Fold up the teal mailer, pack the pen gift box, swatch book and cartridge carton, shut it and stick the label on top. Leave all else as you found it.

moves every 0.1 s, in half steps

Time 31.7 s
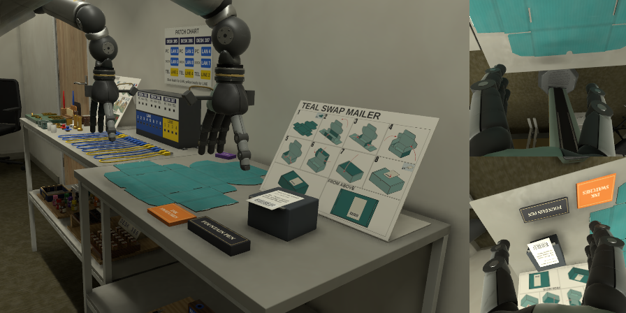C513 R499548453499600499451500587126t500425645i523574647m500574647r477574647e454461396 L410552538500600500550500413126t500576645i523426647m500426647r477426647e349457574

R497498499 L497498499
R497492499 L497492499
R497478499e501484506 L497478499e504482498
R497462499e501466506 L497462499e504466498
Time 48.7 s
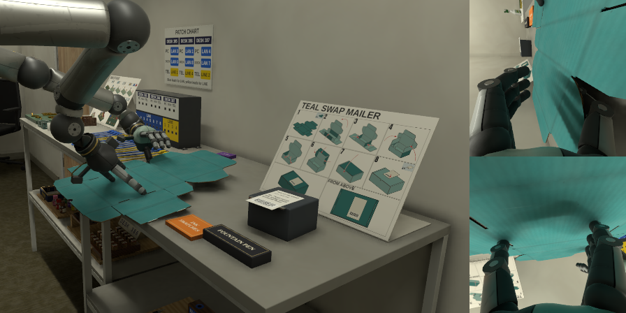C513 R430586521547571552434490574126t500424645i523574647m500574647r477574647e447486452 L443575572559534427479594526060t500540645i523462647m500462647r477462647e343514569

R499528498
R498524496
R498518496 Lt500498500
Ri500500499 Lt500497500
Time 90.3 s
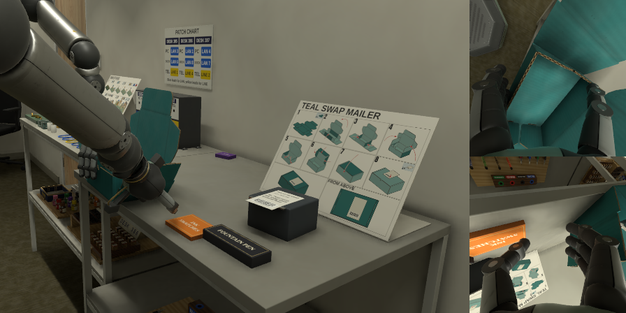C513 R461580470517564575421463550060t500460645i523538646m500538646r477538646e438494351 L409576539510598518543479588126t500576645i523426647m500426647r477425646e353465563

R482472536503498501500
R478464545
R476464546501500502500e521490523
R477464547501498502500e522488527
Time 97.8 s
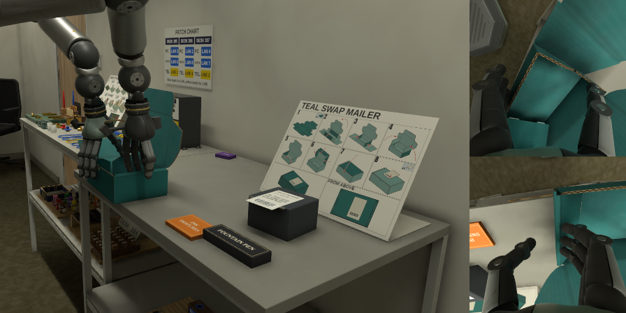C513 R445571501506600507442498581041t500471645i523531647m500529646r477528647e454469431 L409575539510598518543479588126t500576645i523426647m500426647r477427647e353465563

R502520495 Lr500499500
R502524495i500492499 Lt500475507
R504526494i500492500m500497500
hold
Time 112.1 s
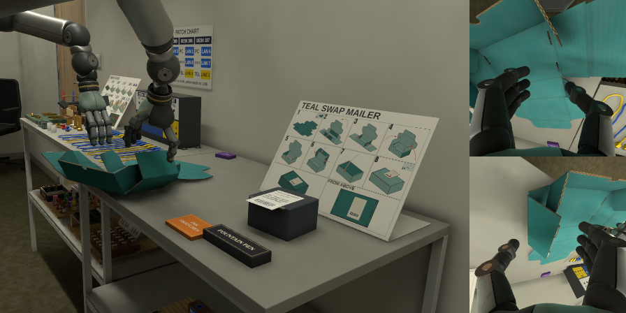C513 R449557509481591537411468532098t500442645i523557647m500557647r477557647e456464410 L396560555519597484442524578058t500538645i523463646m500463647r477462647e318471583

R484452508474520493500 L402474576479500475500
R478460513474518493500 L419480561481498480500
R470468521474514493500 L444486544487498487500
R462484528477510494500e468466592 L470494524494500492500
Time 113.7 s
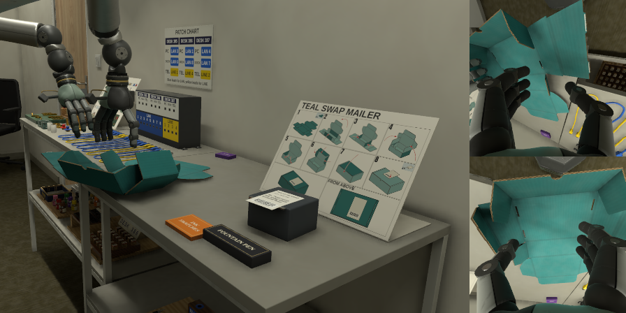C513 R422557528498600500415498553098t500441645i523557647m500557647r477557647e434454458 L380557568533591473447541574059t500539645i523463646m500463647r477462647e283478585

hold
R497498495 L498498496
hold
hold
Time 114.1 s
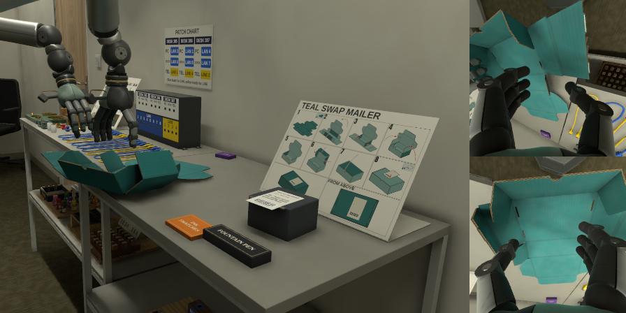C513 R422557527498600500415498552098t500441645i523557647m500557647r477557647e434454458 L380557568533590473447541574059t500539645i523463646m500463647r477462647e283478585

hold
R514482488t500506500i500497500m500497500r500496500 L510494484503494505500
R533466477t500509500i500493500m500493500r500493500 L521492467506490513500
R555460459506502508500t500512500i500490500m500490500r500490500 L535490449509484518500
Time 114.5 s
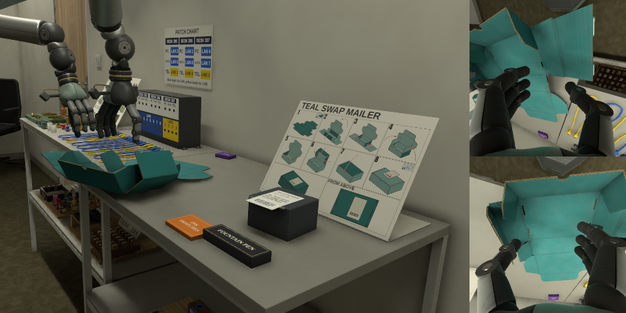C513 R426552525498600501415498552089t500447645i523553647m500553647r477553647e435452455 L383556564529593477441536572059t500539645i523463646m500463647r477462647e287476585

R573466445513504518500i500489500m500488500r500489500 L543490438513480522500
R586478435518506527500t500506500i500488500m500488500r500488500 L547488434514478524500e620456489
R589490431521508530500t500504500i500489500m500490500r500489500 L548488436514478524500
R587496432523508533500t500505500i500495500m500495500r500495500e549536384 L546490436514476524500e636456463
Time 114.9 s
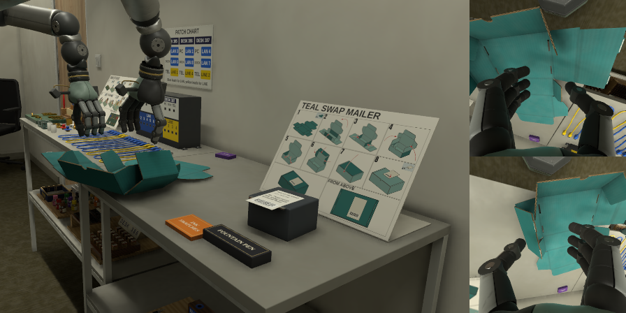C513 R444548512478596516421473555069t500454645i523540647m500540647r477540647e449454431 L393554550514599491424517563059t500539645i523463646m500463647r477462647e312468583

R582498436523506533500t500506500i500496500m500496500r500496500 L544496436514476524500e637452447
R569504445522506531500t500499500m500498500 L539516445513480521500e623472445
R555514457523508533500t500510499i500491499m500491499r500491499 L532538457509484518500e602500453
R536528473525508532500t500502500i500499500m500499500r500499500 L521558474
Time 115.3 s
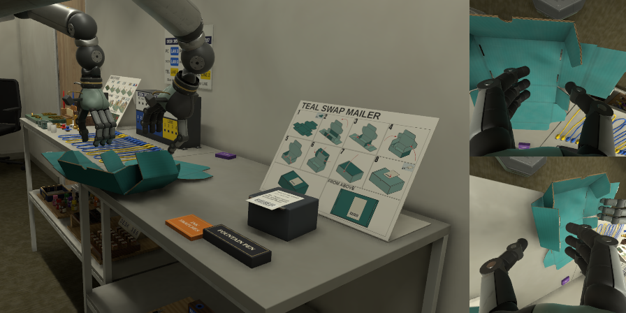C513 R458550501457584533434445551059t500459645i523535646m500535646r477535646e455464411 L401559540500600500415500553059t500539645i523463646m500462647r477462647e337462573

R521538485527506531500t500504500i500498500m500498500r500499500 L512570487502496504500
R511544490526506530500i500503500m500503500r500503500 L503574496
R509546491526506530500i500502500m500502500r500502500 L502574499
R507544492526506530500 L504568498
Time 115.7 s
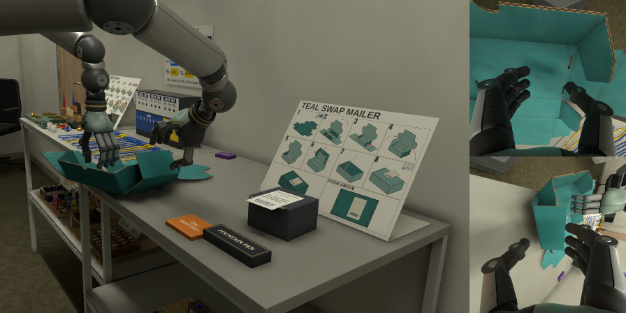C513 R461560500442564550451423541059t500460645i523537646m500537646r477537646e458480402 L403575539499600500415499552059t500539645i523463646m500462647r477462647e345471571

R509548491527508531500 L501562497
R507546492527508531500 L501546497
R502548495526508530500 L499532498
R483544506520506521500 L498524501
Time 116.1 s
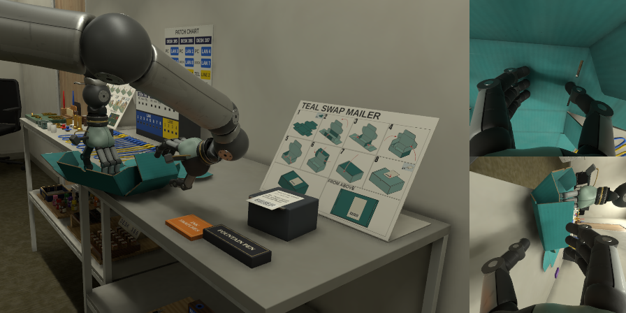C513 R462570498433539563472408528059t500460645i523537646m500537646r477537646e458497399 L404585538499600500415499552059t500539645i523463646m500462647r477462647e348478571

R462540519514506515500 L496522500
R454532528510506511500 L496518500
R452526529508506507500 L494520501
R452500529 L495522503
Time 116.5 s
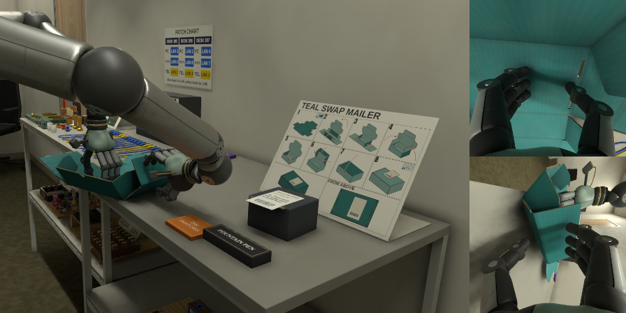C513 R452576504433529568480404522059t500460645i523537646m500537646r477537646e456509398 L404587538501600500415501552058t500539645i523463646m500464646r477463646e347480571

R456474529 Li500499501
R454464532 Li500498501m500498501r500498501
R450466534496500497500 Lm500497501
R445476534493500495500
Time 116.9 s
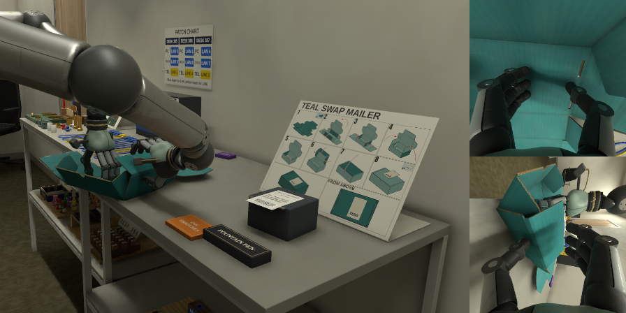C513 R442569510434532568478405523060t500460645i523537646m500537646r477537646e456509397 L404587538501600500415501552058t500539645i523464646m500464646r477464646e348481571

R446486536492500493500e503486510 Li500497501r500497501
R450496534492500493500e504488518 Lm500496501
R462502526492500493500t500502500 Lt500501501
R475504517 Li500496502r500496502
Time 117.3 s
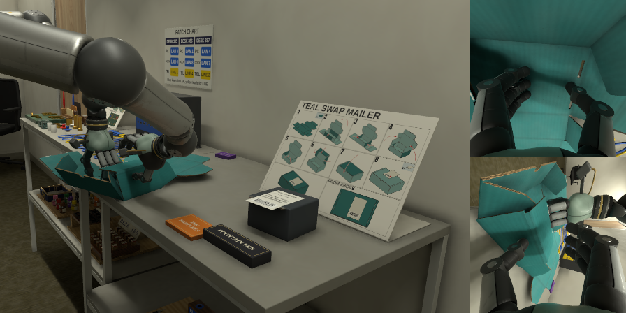C513 R434569516436540566473408529062t500458645i523537646m500537646r477537646e457506399 L404587538501600500415501552058t500539645i523464646m500464646r477464646e348481571

Rt500504500 Lm500495502
hold
Rt500505500 Lr500495501
Li500495501m500495501r500495501
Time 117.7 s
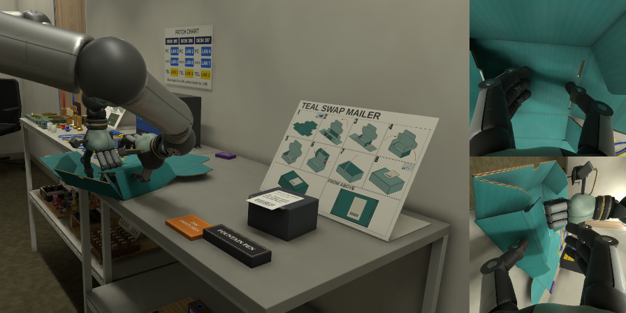C513 R434569516436540566473408529061t500458645i523537646m500537646r477537646e457506399 L404587538501600499415501552058t500539645i523464647m500463647r477464647e347480571

Rt500506500
Li500495501m500495501r500495501
R496500502t500506500 Lr500494501
R510498493504500504500 Li500495501m500494501
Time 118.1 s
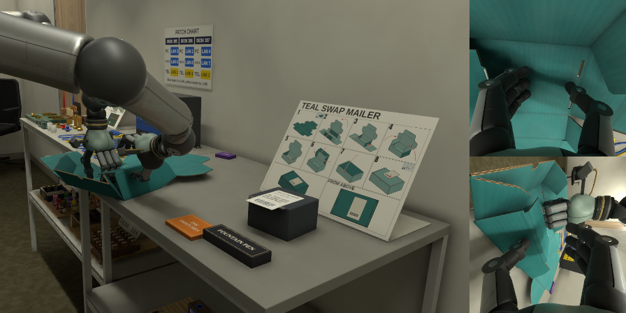C513 R434569516436539566473408529058t500461645i523537646m500537646r477537646e457506400 L404586538501600499415501552058t500539645i523463647m500463647r477463647e347480571

R528496479509498509500 Lt500502500i500494501
R541500470510498511500
R546506468509500509500t500501500 Lr500494501
R546516470505500506500
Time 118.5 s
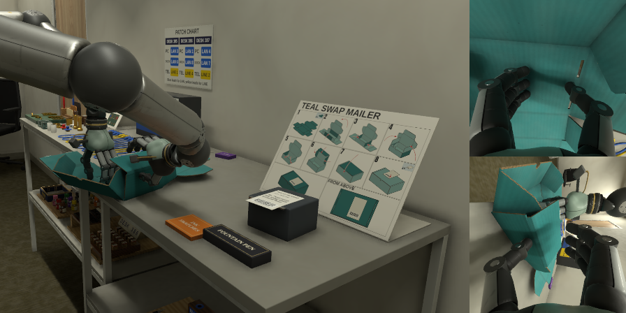C513 R442569510433531568479405522055t500464645i523537646m500537646r477537646e456508397 L404587538501600499415501552058t500538645i523463647m500462647r477463647e347481571

R546522475t500499500
R546502475496498496500t500497500 Lt500503501
R546470475489496487500i500499500r500499500 L496520500t500504501
R528446488480492479500t500494500i500503500m500503500r500503500 L499500498
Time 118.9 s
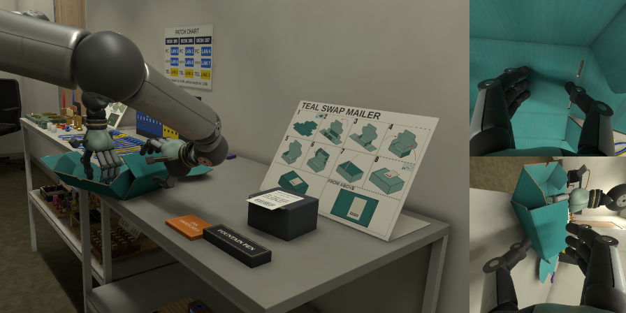C513 R452568504434538565473407527057t500463645i523537646m500537646r477537646e457504397 L404586538501600499415501552059t500539645i523462647m500462647r477462647e347480571

R504442503472492471500t500492500i500506500m500507500r500507500 L503474496
R482444513470492466500t500489500i500510500m500510500r500510500e506406526 L506440495t500501500i500498500m500498500
R472448516469492464500t500488500i500512500m500511500r500512500 L504412494t500499499i500503499m500503499r500503499
R466450517469492464500t500487500i500512500m500512500r500512500 L487402500500500500500t500498499i500504499m500504499r500504499
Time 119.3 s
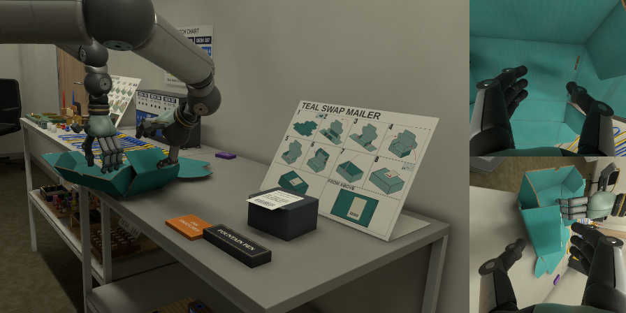C513 R450557506443566549450424543078t500452645i523548647m500547647r477548646e459485400 L406573537500600500415500552064t500541645i523460647m500459647r477459647e347474570

R465452520468492462500t500487500i500512500m500512500r500512500 L472402512498500496500r500504499e453436514
R462460526468492462500r500508500 L461422524490500485500m500502500e413454537
R456468533470492463500 L456446533482500473500e372488557
R443484542470492463500 L457470535476500465500r500501500
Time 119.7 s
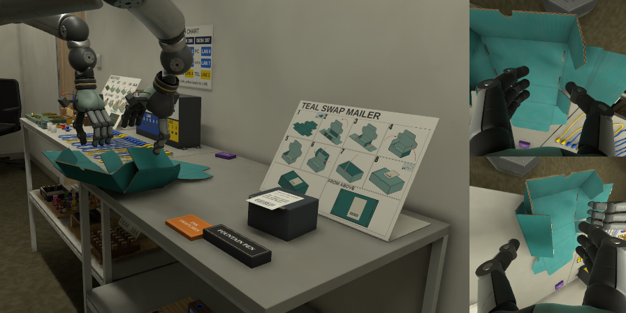C513 R443550512462588529430452553098t500442645i523557647m500557647r477557647e457469414 L398558542514599491416516551060t500539645i523462647m500462647r477461647e328465578

R428498552471492461500 L461484533476500461500
R417510557472490462500e447450640 L463494530476500461500
R413518559474490462500e429458654 L466496530476500461500
R421538553476492465500e425486645 L466498530474500462500
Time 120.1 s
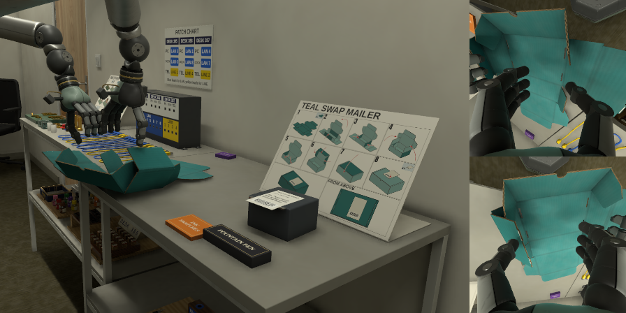C513 R426553524488599508417485554099t500441645i523557647m500557647r477557647e446458442 L391556549541587474426549546060t500539645i523462647m500462647r477462647e295476586

R433562545481494471500e425512632 L468496530474500462500
R461586529489496483500 L469496527476500461500
R487598511496498493500 L470496526476500461500
R502606499 L475498521479498468500
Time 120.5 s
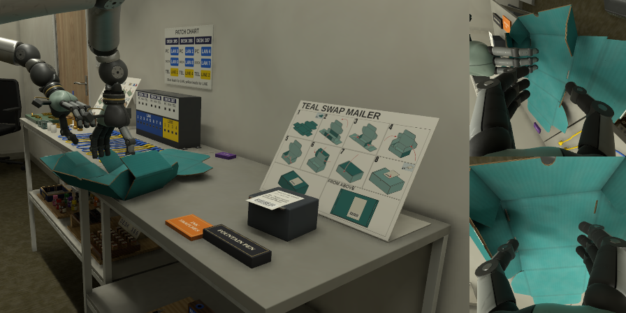C513 R419572529499600500415499553099t500441645i523557647m500558647r477557647e435464462 L384555556564566460444575534060t500539645i523462647m500462647r477462647e267487581

R504602498 L481498516486498476500
R502580499 L488498508492500484500
R500554500e496534513
R500534500e493522513
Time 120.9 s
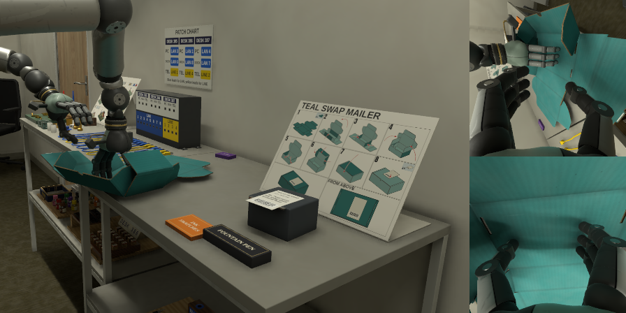C513 R420588530499600500415499553099t500441645i523557647m500558647r477557647e435476466 L383555557570558457451582530060t500539645i523462647m500462647r477462647e259490578

R500528496e496520509
R500518496
hold
R503518492501504502500
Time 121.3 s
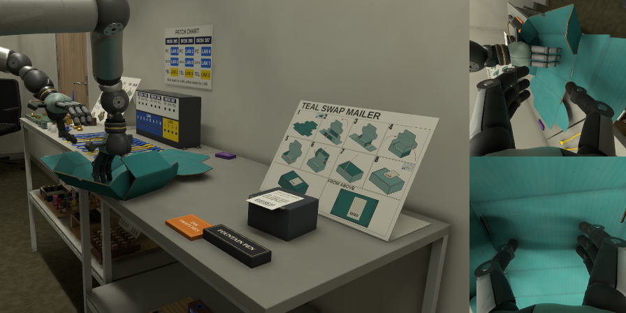C513 R419589530499600501415499553100t500440645i523558646m500558646r477557647e434477467 L382555557570558457451582530060t500539645i523462647m500462647r477462647e260489578

R503518487501510502500t500501500
R505516479501516502500t500502501
R506516472501522502500
R506516468501526502500i500498501m500498500
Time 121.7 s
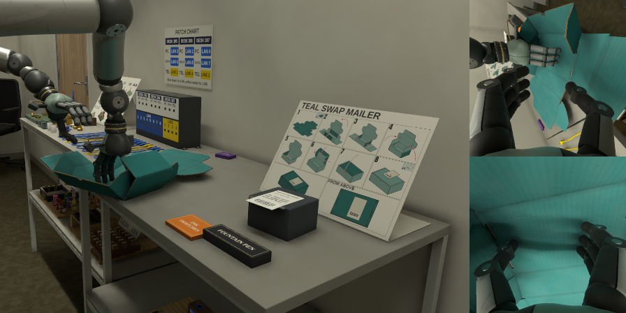C513 R420589528500600501422500562101t500441644i523561646m500559646r477558646e436478465 L382555557570558457451582530060t500539645i523462647m500462647r477462647e260489578

R508516467499528503500i500496501
R508518467500526504500m500497501
R508518467502526504500t500500501i500494501
R505518470502524504500i500494501m500497501
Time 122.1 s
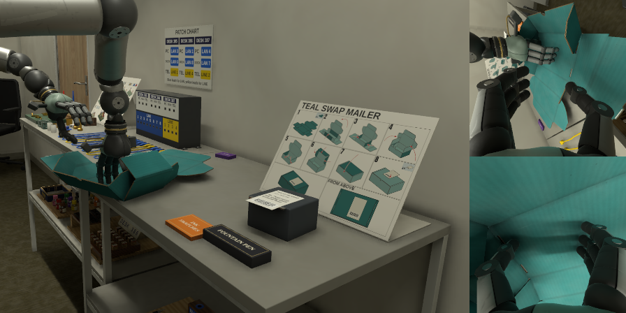C513 R422589523501600500434500575101t500441645i523561646m500560646r477558646e440479462 L383555557570558457451582530060t500539645i523462647m500462647r477462647e260489578

R505518475502522504500i500493501
R504518478502516504500t500500501
R504518480502512504500i500493501m500495501
R504518485i500493502
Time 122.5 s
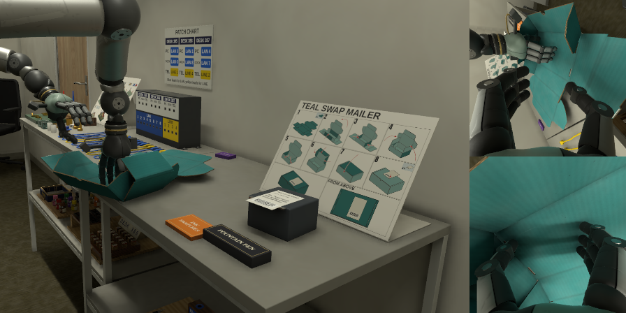C513 R423589521500600500442500581102t500439645i523558646m500559646r477558646e442479459 L383555557570558457451582530060t500539645i523462647m500462647r477462647e260489578

Rt500502501m500495501
hold
Rt500503501
R500518491t500504501 L500500500
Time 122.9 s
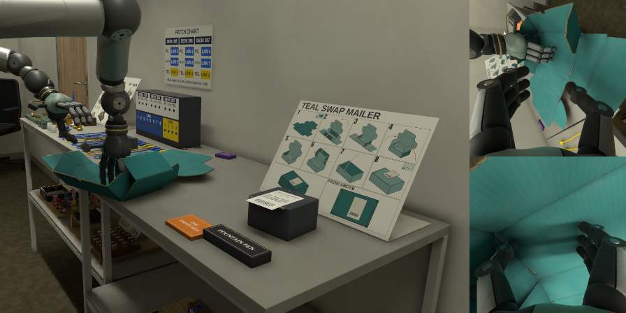C513 R423589521500600500442499582101t500439645i523557647m500557647r477558646e442480458 L383555557570558457451582530060t500539645i523462647m500462647r477462647e260489578

R498520492 L479506508497506499500
R495524494t500505501i500495501 L452514520496514496500
R493524495 L427524532494520492500
Rt500506501 L413532541492524488500
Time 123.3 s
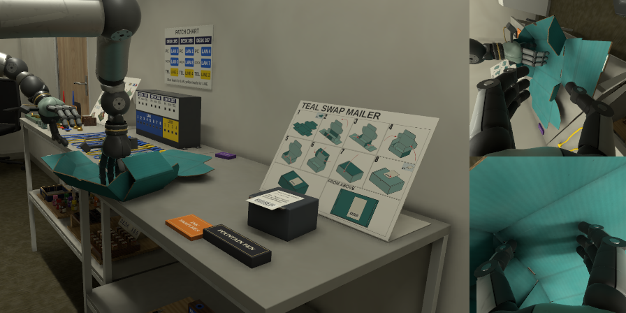C513 R422589521500600501442499582101t500437645i523556647m500556647r477558646e442480459 L371559562567553448458585532060t500539645i523462647m500462647r477462647e255490575

Rt500507501m500498500 L420544540490524489500
Rt500508502i500497501m500499500 L433556536490522489500
Rt500509502 L467564519490516489500
Rt500510502i500498501 L503570501492510493500
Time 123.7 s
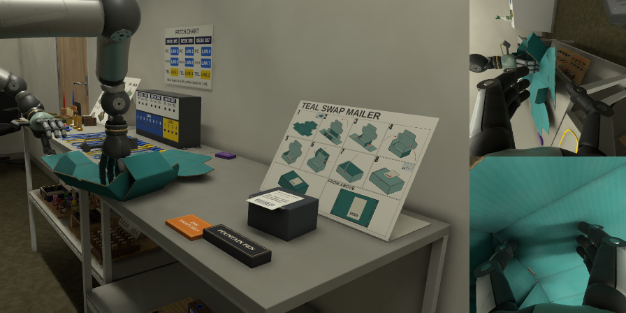C513 R422589521499600501442499582101t500437644i523556647m500556647r477558646e442480459 L359571569563543435470590531060t500539645i523462647m500462647r477462647e257493576

Rt500511502m500500501 L533556481496504496500
Rt500512502m500501500 L554528464e546508520
Ri500499501 L553488458500496500500e520498508
Rt500513502 L545450464500490500500
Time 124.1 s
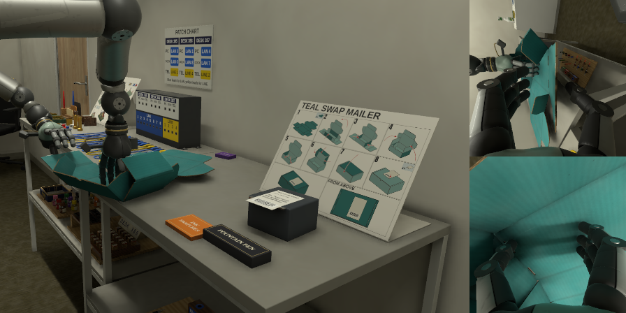C513 R423589521499600501442499582101t500438644i523557647m500557647r477558646e442480459 L370574562563541434471591529060t500539645i523462647m500462647r477462647e266495580

R495524494 L538432465500488500500
Rt500513502 L542428463502490499500
Rt500513502i500498501m500501500 L551434459500490500500
Rt500514502 L559446453500490500500
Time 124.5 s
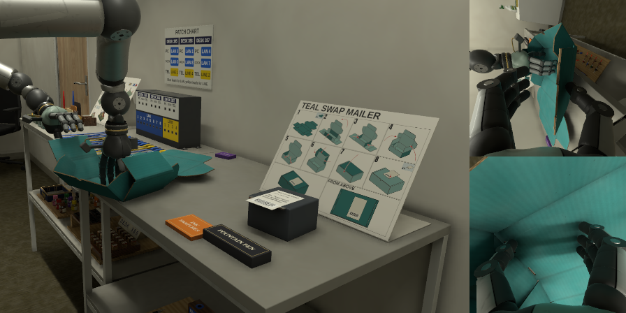C513 R423589521500600500442499582101t500439645i523557646m500557646r477558646e442480459 L379560554568541440469591527060t500539645i523462647m500462647r477462647e262493578

L565462447500492500500
Rt500515501i500498501 L571474445500492500500
Ri500498501 L573488445500490500500e558500522
Re499510503 L574502447500490500500e564502521
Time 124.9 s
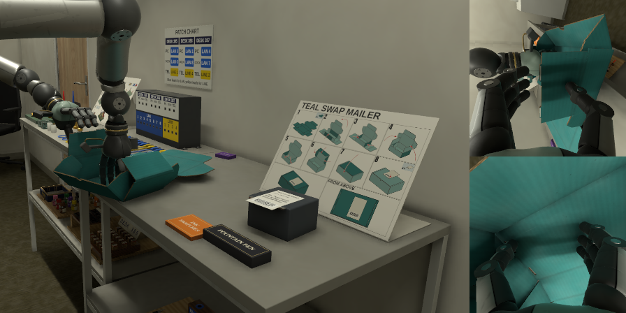C513 R423589521500600500442499582101t500439644i523558646m500558646r477558646e442480459 L395556542572542445467591525060t500540645i523462647m500462647r477462647e270493582

Rt500515502 L564508454499490498500
Rt500515502 L551514463499492498500t500499501
Rm500499501 L530510479
Rt500516502r500499500 L513504491
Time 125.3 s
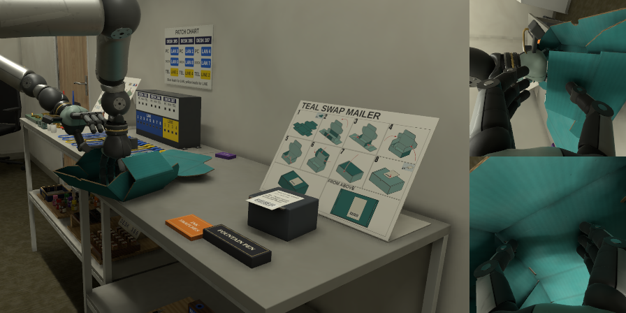C513 R423589521500600500442500582101t500440644i523558646m500558646r477558646e442479459 L404558536575541448466591523060t500540645i523462647m500462647r477462647e281495585

L504502498
hold
Ri500496501
Rt500516502
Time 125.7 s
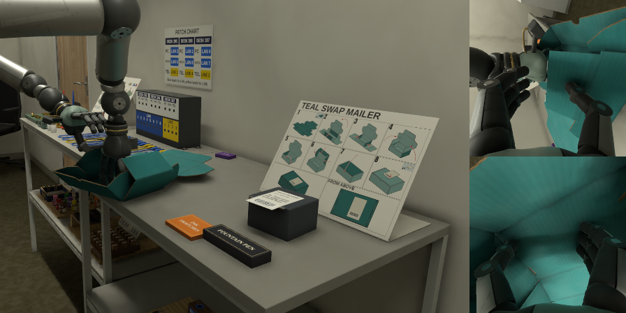C513 R423589521500600500442500582101t500440644i523558646m500558647r477558646e442479459 L404558536575541448466591523059t500539645i523462647m500462647r477462647e281495585

hold
Rt500517503i500496502m500498501 L500500500
L487490509502502504500t500501499
L468478521505504506500
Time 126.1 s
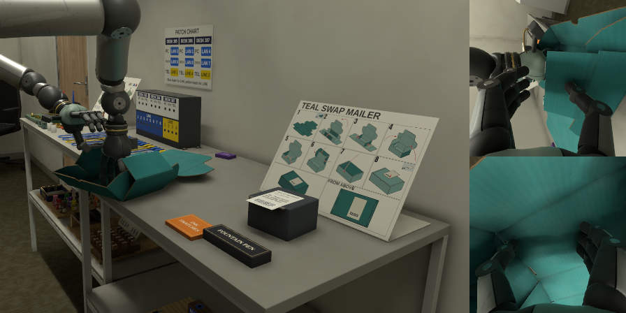C513 R423589521500600500442500582100t500440645i523558647m500558647r477558646e441479459 L401556538573543448465590525059t500538645i523462647m500462647r477462647e280494584

Rt500517502i500495501 L450470534507504510500
L439470544509504513500
L433476549510504515500t500501500
Rm500497500 L433488549511502517500
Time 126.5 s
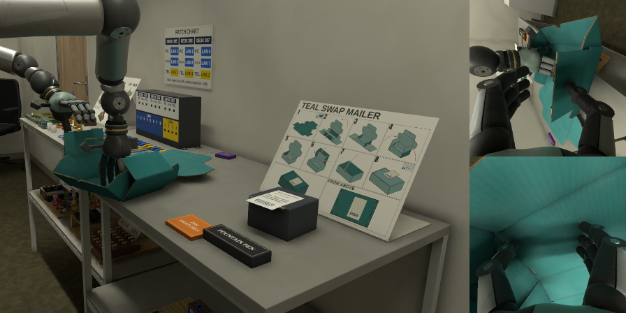C513 R423589521500600500442500582099t500441645i523558647m500558647r477558646e441479459 L388551547568554449457584532060t500540645i523462647m500462647r477462647e267490581

Rt500517501 L431500550513502518500
Rm500498500 L433512549513502518500t500499500m500501500
L452496538515500521500t500496500i500504500m500504500r500504500
Ri500495501 L478464522518500527500t500492500i500508500m500508500r500508500
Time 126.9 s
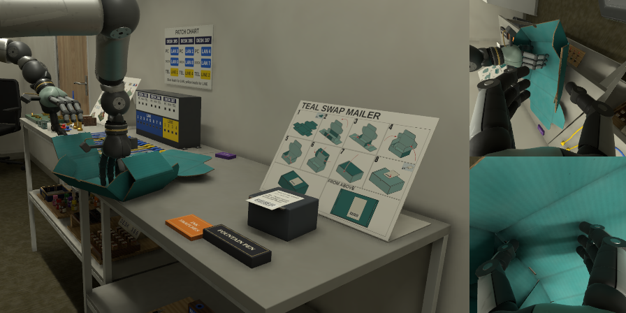C513 R423589521500600500442500582099t500441645i523558647m500558647r477558646e441479459 L375551557559568456445574540057t500538645i523463647m500464647r477463647e258488577

L507458514522498531500t500489500i500511500m500511500r500511500e553462521
L533476513523496533500t500495500i500503500m500503500r500503500
L545490513522496531500t500490498i500505499m500505499r500505499
Rt500515501 L549494513521496532500t500499500i500502500m500502500r500502500
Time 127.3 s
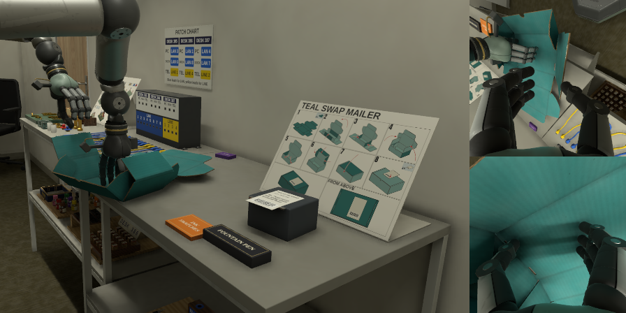C513 R423589521500600500442500582098t500442645i523558646m500558646r477558646e441479459 L381547560542586470429552548041t500529644i523471646m500471647r477471646e274480583

L553502521516498532500t500497500i500505500m500505500r500505500
Rt500514501 L558514527509502531500i500501500m500501500r500501500
L555530535496510524500t500488498i500506499m500506499r500506499
Rt500513501 L548544538480516514500t500499501i500502500m500502500r500501500
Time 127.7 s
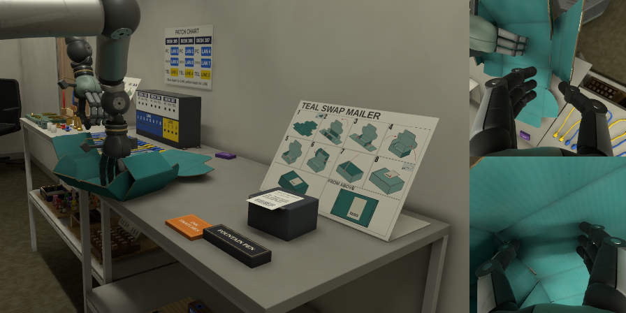C513 R423589521500600500442500582098t500443645i523558646m500558646r477558646e441479459 L392551567522593470423536553032t500525644i523475646m500475646r477475646e300472585

L541550542470518508500t500497500i500502500m500502500r500502500
Rt500512501 L536552540470518506500t500503501
L531544536473518504500
Rt500512502 L528536529477514503500
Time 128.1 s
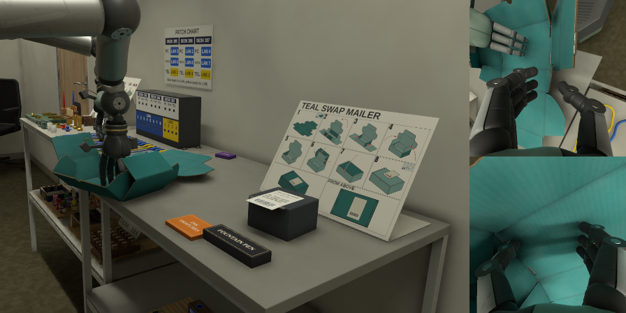C513 R423589521500600500442500582098t500442645i523557646m500557646r477558646e441479459 L400561574513584447429545554032t500526645i523475646m500476646r477476646e321477583

Rt500511502i500495502 L518520518487508500500
hold
hold
Rt500511502
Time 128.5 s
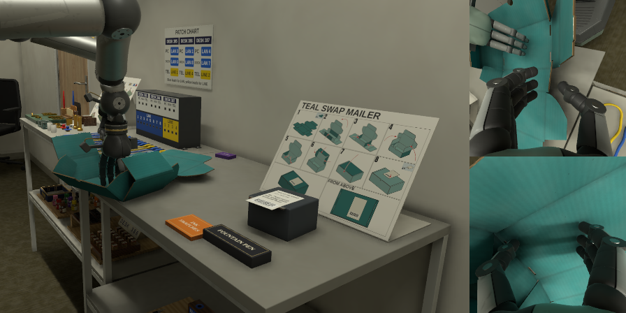C513 R423589521500600500442500582097t500442645i523557647m500556647r477558646e441479459 L401563576511582443430547554033t500526645i523475646m500476646r477476646e329479580

Rt500510501
Ri500496501 L502500499
Rm500501500
L502502499
Rt500509502i500497501
L502500499
hold
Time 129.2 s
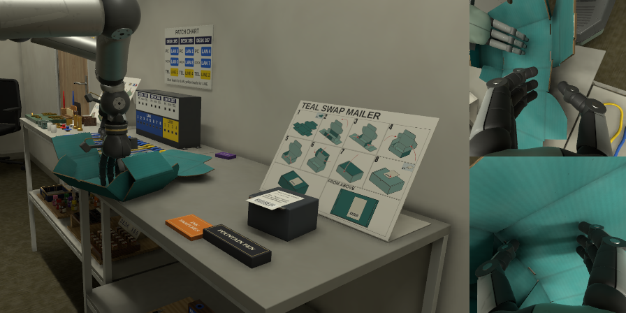C513 R423589521500600500442500582097t500441645i523557647m500556647r477558646e441479459 L402563576512582443430547553033t500526645i523475646m500476646r477476646e329479580

hold
Rt500508502m500502500 L510518493498500505500t500498500i500502500m500502500r500502500
L519538488498500510500i500501500m500501500r500501500
Ri500498501 L521550489496502511500t500490497i500505499m500505499r500504499
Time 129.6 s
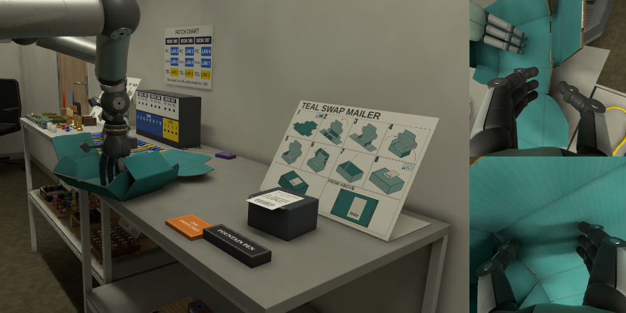C513 R422589521500600500442500582099t500441645i523556647m500557647r477558646e441479459 L404568575508581442428544553030t500525645i523476646m500477646r477477646e335481578

L518552491494504510500t500498500i500502500m500502500r500502500
Rt500508501 L513548487491504509500t500496500i500504500m500504500r500504500
Ri500499501 L509538482491504509500t500498502i500503501m500504501r500503501
Rt500507501 L504520487t500497501i500504501r500504501
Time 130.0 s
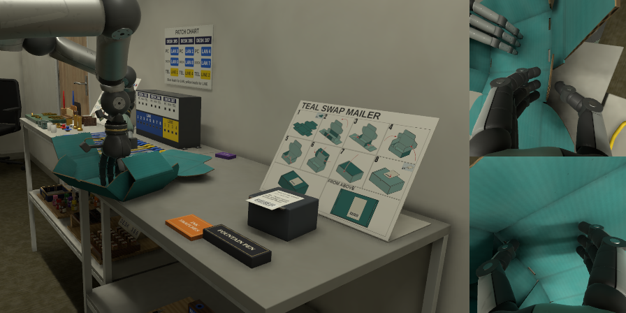C513 R423589521500600500442500582099t500441645i523557647m500558647r477558646e441479459 L406578572500578437426543552022t500520645i523480647m500481647r477480646e349489570

L504506494500500504500t500496500i500504500m500505500r500504500
Ri500499501 L501500497502500504500t500495500i500505500m500506500r500505500
L501498497504500503500t500495500i500506500m500506500r500505500
Rt500506501 L499498498504498503500t500495500i500505500m500505500r500505500
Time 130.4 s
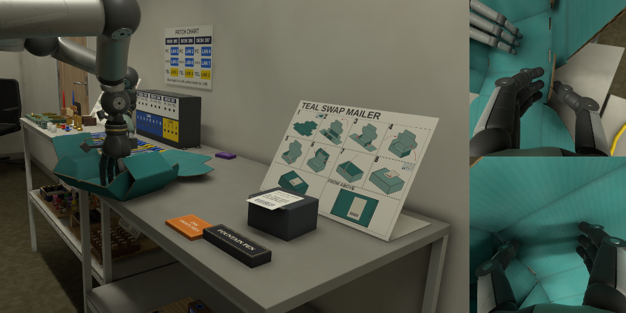C513 R423589521500600500442500582099t500441645i523557647m500558647r477558646e441479459 L407578572499579438425541553011t500516645i523486647m500487647r477485647e352489568

L499498498503498505500t500495500i500505500m500506500r500505500
L501498497503498505500t500495500i500506500m500506500r500505500
Rt500505501i500500501 L503498496t500495500i500505500m500506500r500505500
L500500496502498504500t500495500i500506500m500505500r500505500
